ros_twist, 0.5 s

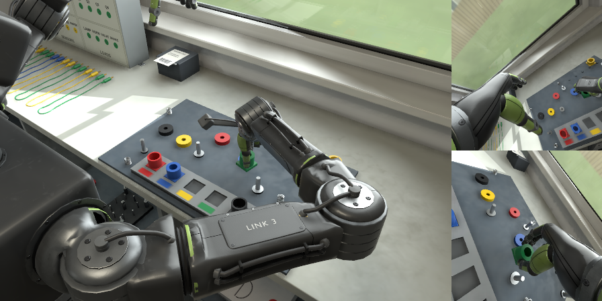R 524 -84 83, 0 0 -100, 82 57 0, 31, tips 15 22 124, 24 67 125, 6 68 126, -10 42 57, -22 42 51. L 490 85 425, 0 0 -100, -100 0 0, 96, tips 15 12 123, 21 -106 124, 4 -106 125, -13 -107 122, -28 -104 102. Base. Camera -62 -485 709, 59 48 -65, 61 -79 -2

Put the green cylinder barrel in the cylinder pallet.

right_twist: {linear: {x: -0.198, y: 0.017, z: -0.017}, angular: {x: 0.00, y: -0.01, z: 0.27}}
right_gripper: {position: 0.016}
right_thumb: {thumb_x: 0.000, thumb_y: 0.000, thumb_z: 0.000}
right_index: {index_x: 0.000, index_y: 0.000, index_z: 0.000}
right_middle: {middle_x: 0.000, middle_y: 0.000, middle_z: 0.000}
right_ring: {ring_x: -0.002, ring_y: 0.002, ring_z: -0.002}
right_little: {little_x: 0.000, little_y: 0.000, little_z: 0.000}
left_twist: {linear: {x: 0.000, y: 0.000, z: 0.000}, angular: {x: 0.00, y: 0.00, z: 0.00}}
left_gripper: {position: 0.096}
left_thumb: {thumb_x: 0.000, thumb_y: 0.000, thumb_z: 0.000}
left_index: {index_x: 0.000, index_y: 0.000, index_z: 0.000}
left_middle: {middle_x: 0.000, middle_y: 0.000, middle_z: 0.000}
left_ring: {ring_x: 0.000, ring_y: 0.000, ring_z: 0.000}
left_little: {little_x: 0.000, little_y: 0.000, little_z: 0.000}
cmd_vel: {linear: {x: 0.000, y: 0.000}, angular: {z: 0.000}}
